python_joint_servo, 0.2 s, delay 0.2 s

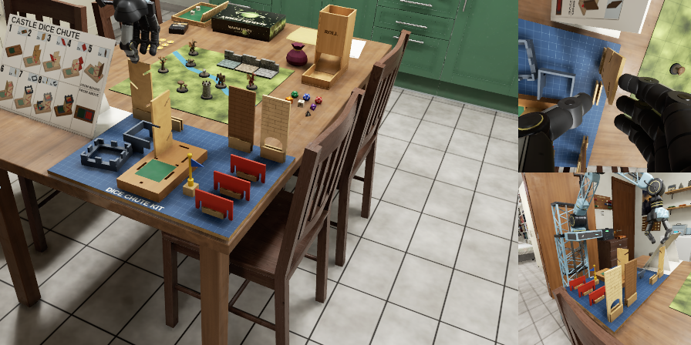R joints 7 40 9 88 -7 46 -2, 833 -16 254, 11 1 -99, 99 9 11, 30, tips 0 -28 176, 30 25 178, 0 25 178, -30 25 178. Torso joints 540. Base. Camera -424 -832 855, 78 27 -57, 35 -93 5
arm.servo_j([0.128, 0.697, 0.152, 1.537, -0.121, 0.806, -0.026])
arm.gripper.move(0.030)
arm.move_thumb(0.000, -0.028, 0.176)
arm.move_index(0.030, 0.025, 0.178)
arm.move_middle(0.000, 0.025, 0.178)
arm.move_ring(-0.030, 0.025, 0.178)
torso.move(0.540)
base.move(0.000, 0.000, 0.000)

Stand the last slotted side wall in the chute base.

arm.servo_j([0.058, 0.756, 0.092, 1.488, -0.105, 0.789, 0.149])
